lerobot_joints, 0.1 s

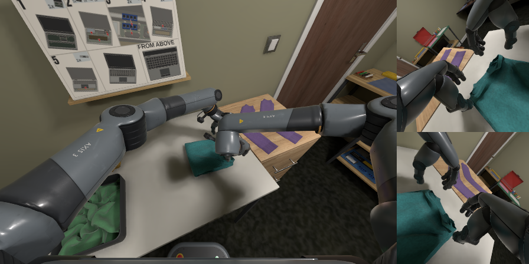R joints 77 55 -92 110 -131 88 -54, 490 -157 78, 2 -1 -100, 68 -73 2, 52, tips 17 13 123, 27 80 124, 6 81 125, -16 81 121. L joints 79 11 -81 44 120 -53 -62, 622 -116 72, 1 -1 -100, 8 100 -1, 52, tips 17 -12 124, 27 -81 125, 6 -81 124, -16 -81 121. Torso joints 737. Base. Head 0 49. Camera 128 0 639, 66 0 -75, 0 -100 0
{"right_j1.pos": 76.9, "right_j2.pos": 54.8, "right_j3.pos": -92.5, "right_j4.pos": 109.8, "right_j5.pos": -131.0, "right_j6.pos": 88.3, "right_j7.pos": -53.7, "right_grip.pos": 54, "right_thumb_x.pos": 17.0, "right_thumb_y.pos": 12.6, "right_thumb_z.pos": 123.3, "right_index_x.pos": 26.6, "right_index_y.pos": 80.5, "right_index_z.pos": 124.4, "right_middle_x.pos": 5.6, "right_middle_y.pos": 80.8, "right_middle_z.pos": 124.8, "right_ring_x.pos": -15.6, "right_ring_y.pos": 80.8, "right_ring_z.pos": 121.1, "left_j1.pos": 79.3, "left_j2.pos": 10.9, "left_j3.pos": -81.2, "left_j4.pos": 43.8, "left_j5.pos": 120.3, "left_j6.pos": -53.2, "left_j7.pos": -61.9, "left_grip.pos": 54, "left_thumb_x.pos": 16.7, "left_thumb_y.pos": -12.5, "left_thumb_z.pos": 123.6, "left_index_x.pos": 26.6, "left_index_y.pos": -80.7, "left_index_z.pos": 124.6, "left_middle_x.pos": 5.6, "left_middle_y.pos": -80.8, "left_middle_z.pos": 124.4, "left_ring_x.pos": -15.6, "left_ring_y.pos": -80.8, "left_ring_z.pos": 121.1, "t1.pos": 737.1, "forward.pos": 0.0, "left.pos": 0.0, "turn_left.pos": 0.0, "pan.pos": 0.0, "tilt.pos": 48.7}

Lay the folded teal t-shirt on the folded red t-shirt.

{"right_j1.pos": 75.7, "right_j2.pos": 53.6, "right_j3.pos": -91.8, "right_j4.pos": 107.6, "right_j5.pos": -129.8, "right_j6.pos": 88.7, "right_j7.pos": -51.7, "right_grip.pos": 54, "right_thumb_x.pos": 17.1, "right_thumb_y.pos": 12.4, "right_thumb_z.pos": 123.3, "right_index_x.pos": 26.7, "right_index_y.pos": 80.1, "right_index_z.pos": 124.4, "right_middle_x.pos": 5.6, "right_middle_y.pos": 80.3, "right_middle_z.pos": 124.8, "right_ring_x.pos": -15.8, "right_ring_y.pos": 80.4, "right_ring_z.pos": 121.1, "left_j1.pos": 78.9, "left_j2.pos": 10.0, "left_j3.pos": -81.1, "left_j4.pos": 42.8, "left_j5.pos": 119.9, "left_j6.pos": -53.5, "left_j7.pos": -62.5, "left_grip.pos": 54, "left_thumb_x.pos": 16.8, "left_thumb_y.pos": -12.2, "left_thumb_z.pos": 123.6, "left_index_x.pos": 26.8, "left_index_y.pos": -80.9, "left_index_z.pos": 124.6, "left_middle_x.pos": 5.6, "left_middle_y.pos": -80.3, "left_middle_z.pos": 124.3, "left_ring_x.pos": -15.8, "left_ring_y.pos": -80.3, "left_ring_z.pos": 121.1, "t1.pos": 737.1, "forward.pos": 0.0, "left.pos": 0.0, "turn_left.pos": 0.0, "pan.pos": 0.0, "tilt.pos": 48.7}
